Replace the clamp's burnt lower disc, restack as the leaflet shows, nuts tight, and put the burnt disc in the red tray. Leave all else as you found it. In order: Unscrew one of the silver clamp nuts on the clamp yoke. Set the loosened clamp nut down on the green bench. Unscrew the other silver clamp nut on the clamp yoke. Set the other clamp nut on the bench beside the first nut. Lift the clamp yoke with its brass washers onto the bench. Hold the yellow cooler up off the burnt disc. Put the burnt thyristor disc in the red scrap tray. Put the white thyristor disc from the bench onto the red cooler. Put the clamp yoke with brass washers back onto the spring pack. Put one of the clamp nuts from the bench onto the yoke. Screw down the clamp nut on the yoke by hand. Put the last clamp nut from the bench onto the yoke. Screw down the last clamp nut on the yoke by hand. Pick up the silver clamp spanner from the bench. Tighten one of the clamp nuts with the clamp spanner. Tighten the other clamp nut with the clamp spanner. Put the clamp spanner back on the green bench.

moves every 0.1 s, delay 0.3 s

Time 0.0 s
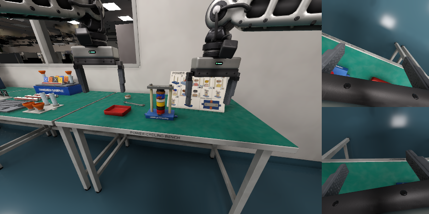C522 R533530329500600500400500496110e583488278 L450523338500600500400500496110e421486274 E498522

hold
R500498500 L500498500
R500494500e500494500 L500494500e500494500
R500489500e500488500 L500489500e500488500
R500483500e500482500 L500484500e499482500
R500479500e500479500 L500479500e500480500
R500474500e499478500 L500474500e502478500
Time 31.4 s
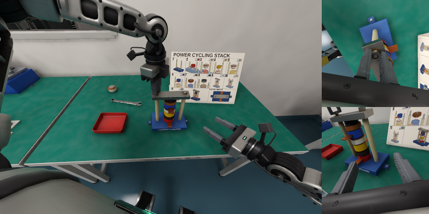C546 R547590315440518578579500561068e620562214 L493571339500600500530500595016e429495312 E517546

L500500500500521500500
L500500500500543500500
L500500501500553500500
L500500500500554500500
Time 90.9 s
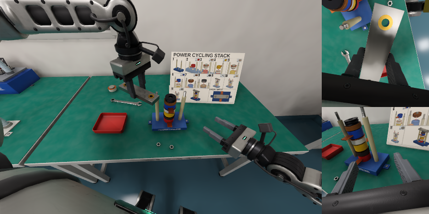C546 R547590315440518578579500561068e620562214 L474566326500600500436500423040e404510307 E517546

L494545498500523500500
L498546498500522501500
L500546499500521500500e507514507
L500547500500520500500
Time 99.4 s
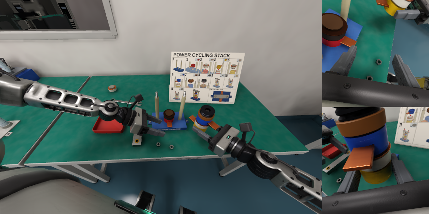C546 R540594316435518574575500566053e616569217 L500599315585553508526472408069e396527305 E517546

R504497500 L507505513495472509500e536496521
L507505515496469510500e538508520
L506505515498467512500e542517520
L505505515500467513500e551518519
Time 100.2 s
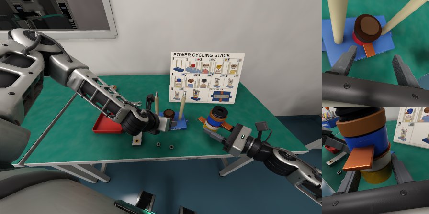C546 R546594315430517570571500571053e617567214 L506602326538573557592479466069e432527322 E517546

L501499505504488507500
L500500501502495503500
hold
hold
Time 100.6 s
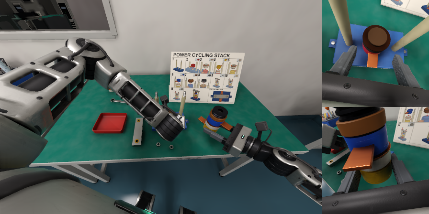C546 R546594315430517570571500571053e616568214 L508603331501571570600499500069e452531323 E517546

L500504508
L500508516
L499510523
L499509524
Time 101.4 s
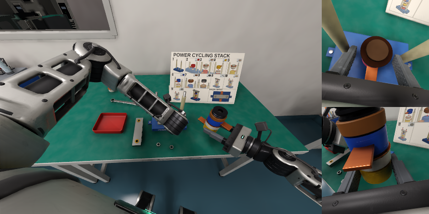C546 R546594315430517570571500571053e616568214 L508607340498571571600500502069e450532323 E517546

hold
L500500499500500500460
L500500499500500500460
L499500500500500500460
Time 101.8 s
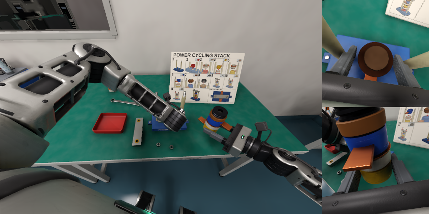C546 R546594315430517570571500571053e616568214 L508609342498571571600500502069e450533323 E517546

L500500500500500500490
L500499500500500500490
L500494500500500500490
L500488499
R500498499 L500484500
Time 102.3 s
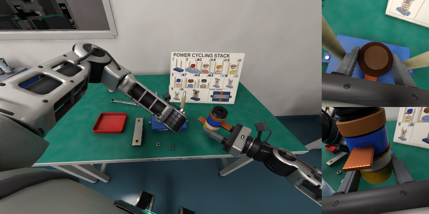C546 R546594315430517570571500571053e616568214 L508609342498571571600501502058e450533323 E517546

L500484500
L500490499
L500496499
hold
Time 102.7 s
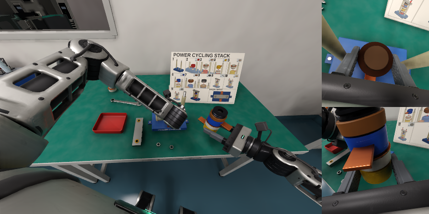C546 R547594315430517570571500571053e616568214 L508603342498571571600500502058e448530323 E517546

hold
L500498490
L501497479
L500497467
L495497462e510501499
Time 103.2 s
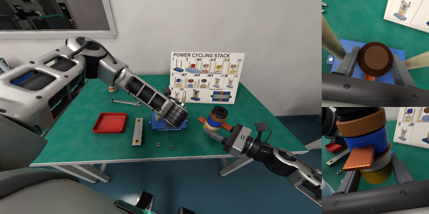C546 R547594315430517570571500571053e616568214 L507603341498571571600501502058e449529323 E517546

L481498470500501500500
L465498485500502500500
L451500499500502500500
L443502506500502500500
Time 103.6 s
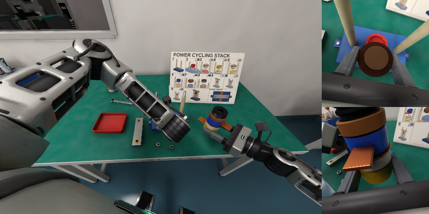C546 R546594315430517570571500571053e616568214 L504602327499571571600500501058e451530323 E517546

L440503508500503500500e423504486
L440503507500503500500e413512475
L439504508501503501500e418504464
L441503508501503501500
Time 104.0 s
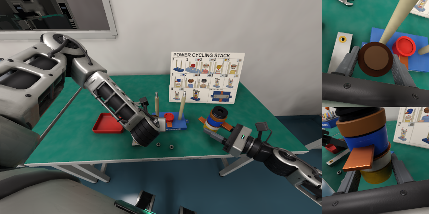C546 R546594315430517570571500571053e616568214 L482602328502571570600500497058e426529321 E517546

L446503507500502500500
L449503506500502500500
L452504505500502500500e445513425
L453504505500502500500e455520417
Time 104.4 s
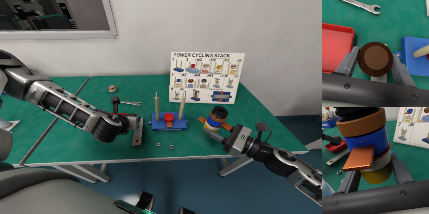C546 R547594315430517570571500571053e616568214 L457604331505571570600500492058e393529302 E517546

L454503505501502500500e469517424
L462501504e484508444
L472501503500501501500e492500466
L487499502e497499485
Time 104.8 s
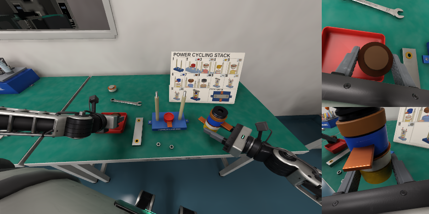C546 R547594315430517570571500571053e617568214 L438606334508571570599499489058e374535269 E517546

L496499500e500500496
Le499498500
hold
hold
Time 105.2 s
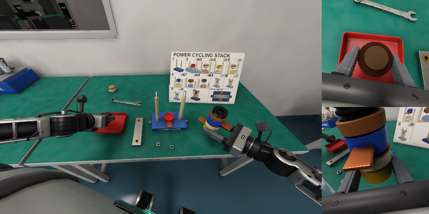C546 R547594315430517570571500571053e616568214 L430606335509571570599500488058e372535260 E517546

L501508505
L502517509
L501524509
L501526504
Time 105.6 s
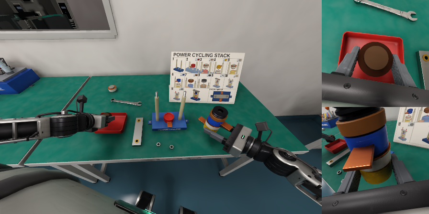C546 R547594315430517570571500571053e616568214 L431608335508571570599500488058e372534263 E517546

L500520500
L500511499
L500504499
L500501499500500500514
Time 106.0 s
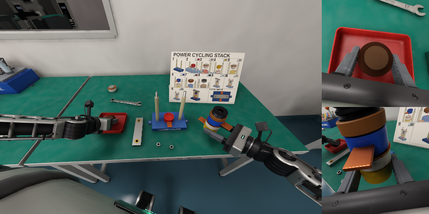C546 R547594315430517570571500571053e616568214 L431618338509571570599500488058e376534274 E517546

hold
hold
L500500500
hold
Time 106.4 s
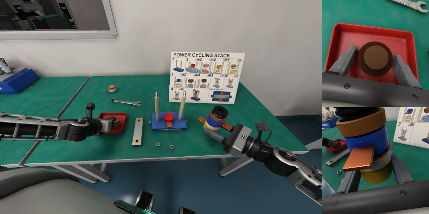C546 R547594315430517570571500571053e616568214 L431619338508571570599500488072e376534275 E517546

hold
L499490495
L498480491
L495474493500499499500e490497471
L492474503500498500500e494494480
L488484526500496500500
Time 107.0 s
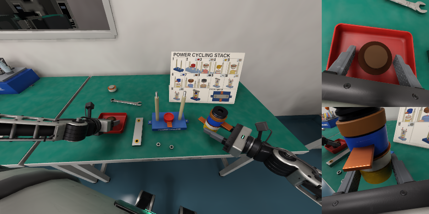C546 R547594315430517570571500571053e616568214 L431615336508571570599500488072e374534270 E517546

L485494547500494500503
L484499558500493500500
L483501560500492500500
L482502560500491500500
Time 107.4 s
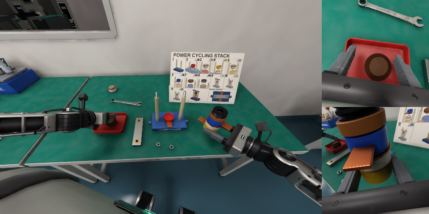C546 R547594315430517570571500571053e616568214 L426608346505571570600500493075e374533269 E517546

L482502560500491500500
L483502560501491500500
L482502560501491500503
L482503560500492500500
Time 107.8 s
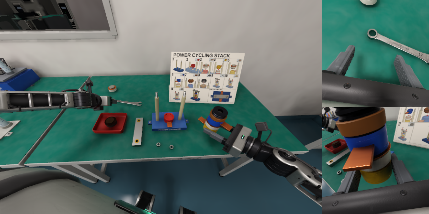C546 R546594315430517570571500571053e616568214 L418609372496571570600500506075e380534285 E517546

L483503557500492500500e534502538
L486502545500493501500
L490500532500495501500
L494501516
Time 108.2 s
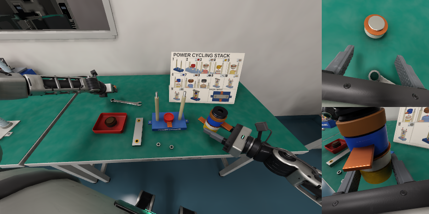C546 R547594315430517570571500571053e616568214 L411611397488571569598499518078e393535302 E517546

hold
hold
hold
hold
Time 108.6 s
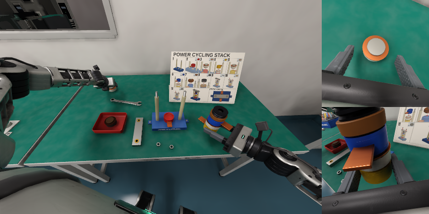C546 R547593315430517570571500571053e617567214 L409610406485571569598500522078e400536308 E517546

hold
L499500499
hold
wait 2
L500507505
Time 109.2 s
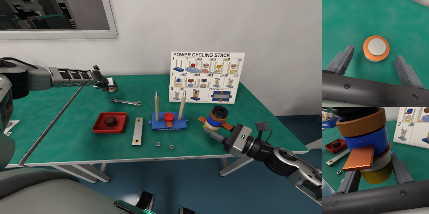C546 R547593315430517570571500571053e617567214 L408610406484571569597500522078e400536307 E517546

L499514510
L499519515
L497518517
L497514513
L498508508501500500500
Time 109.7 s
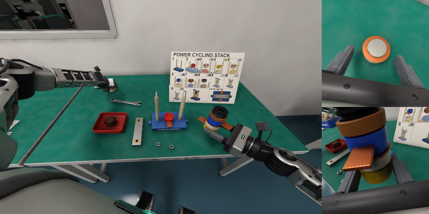C546 R546593315430517570571500571053e616567214 L408614409484571569597500522078e405540311 E517546

L499503504
hold
hold
L500499499500500500460
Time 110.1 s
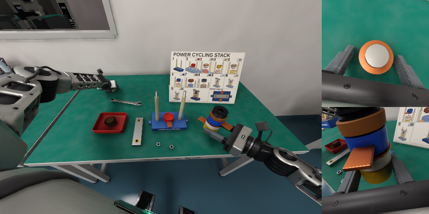C546 R547593315430517570571500571053e617567214 L407620414484571569598500522078e411544313 E517546

L500499499500500500460
L499500500500500500460
L500500500500500500490
L500499500500500500490
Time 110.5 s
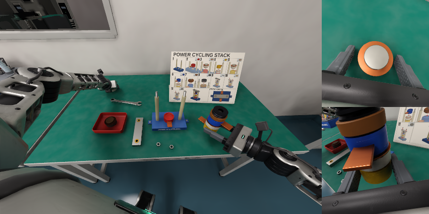C546 R547593315430517570571500571053e617567214 L407620414484571569597500522058e411544313 E517546

L500494500500500500490
L500488500
L499484500
L500484499
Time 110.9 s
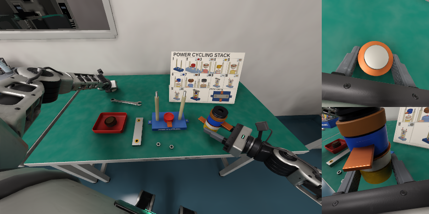C546 R547593315430517570571500571053e617567214 L407620414484571569598500522058e411544313 E517546

L500489500
L500495500
hold
hold
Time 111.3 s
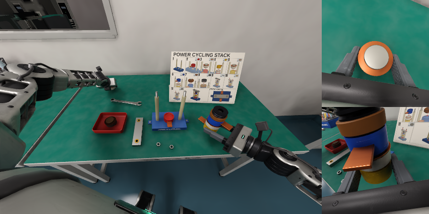C546 R547593315430517570571500571053e617567214 L407614414484571569597500522058e408541312 E517546

L502491495
L506482489
L510468482500501500500
L514459475500502500500e470472480
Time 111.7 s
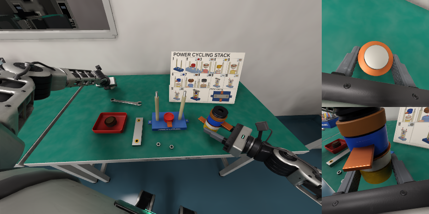C546 R547593315430517570571500571053e617567214 L408613413484571569598500522058e407540312 E517546

L516452471
L516452469500502500500
L517452470
L517452470500502500500
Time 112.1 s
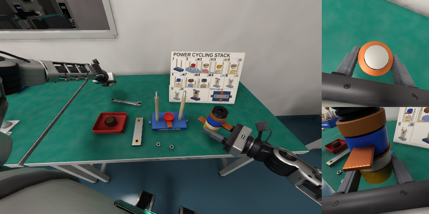C546 R547594315430517570571500571053e616568214 L413597403485571569598500521058e395530304 E517546

L519453468500502500500
L522455467500502500500
L526459465500502500500
L529463463500502500500
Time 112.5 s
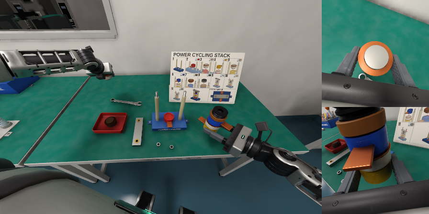C546 R547594315430517570571500571053e616568214 L420578390487571570598500518058e386525294 E517546

L531468461500502500500
L534472460500502500500
L537478460500502500500e504488504
L540483459500502500500
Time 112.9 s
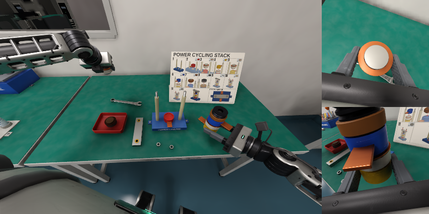C546 R546594315430517570571500571053e616568214 L432562375489570570599500515058e383524289 E517546

L541487459499502500500
L543491459499502500500
L544495459500502500500
L545500459500502500500e531477526
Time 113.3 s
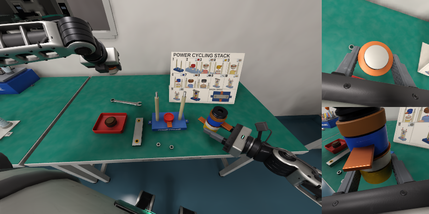C546 R547594315430517570571500571053e616568214 L448555358491570570599500513058e386519293 E517546

L545504460499502500500e539477529
L545507462499502500500e547478530
L545512464500503500500e555482530
L545518466500503500500e562488528
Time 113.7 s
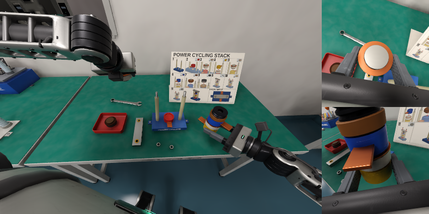C546 R546594315430517570571500571053e616568214 L467554341493570571599500510058e399510303 E517546

L544526470e565498527
L541533475499502500500e565508522
L536540483500502500500e558518518
L531546490500502499500e549526513
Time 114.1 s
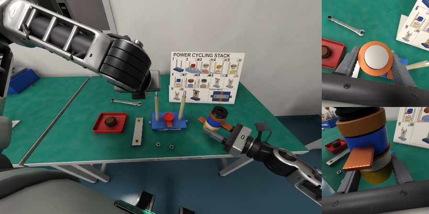C546 R546594315430517570571500571053e616568214 L486562327495570571600500507058e425505316 E517546

L526551496500502499500e540531509
L522552500500502500500
L520551503500502500500
L518547507500502500500
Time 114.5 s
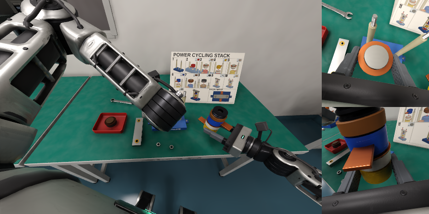C546 R547594315430517570571500571053e616568214 L500581322497570571600500504058e447516322 E517546

L512534516500502500500
L505520526
L500510533
L498505535
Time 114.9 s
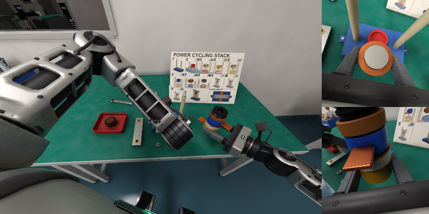C546 R546594315430517570571500571053e616568214 L508601326499570571600500502058e456528323 E517546

L498503529
L498504519
L499506509
L500508502
